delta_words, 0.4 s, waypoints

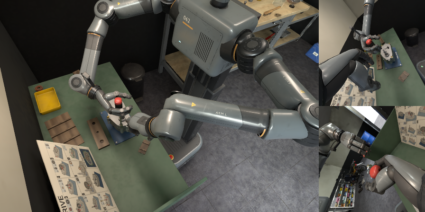R -62 660 468, 98 1 18, 16 34 -92, 29, tips 17 24 124, 26 69 125, 6 69 125, -15 69 121. L 2 642 326, -1 100 0, 79 1 -62, 58, tips 16 -9 124, 27 -84 125, 6 -84 125, -13 -40 67. Base. Camera 1807, 8 82 57, 99 -10 0

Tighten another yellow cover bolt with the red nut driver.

R near 1 tipaway 2 close 16t500508500i499489500m500492500r500493500 L right 0 open 1t500500500i501500500m500500500r500500500 B500500500
